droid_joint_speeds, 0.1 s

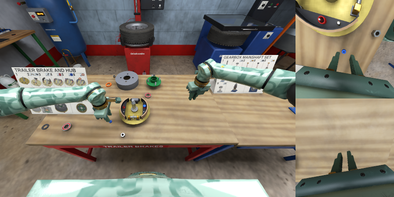R joints 89 43 -102 81 -118 87 4, 535 -282 107, 0 0 -100, 16 -99 0, 16. L joints 82 49 -103 108 -131 86 -50, 422 230 66, 0 1 -100, -100 -2 0, 32. Torso joints 370. Base. Head 0 50. Camera 132 1 582, 64 0 -77, 0 -100 0

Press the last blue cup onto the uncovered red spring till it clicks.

[0.00, 0.00, 0.00, 0.01, 0.00, 0.00, 0.01, 0.86, -0.02, 0.02, -0.01, -0.01, -0.01, -0.03, -0.01, 0.71, 0.000, 0.000, 0.000, 0.00, 0.00, 0.00]
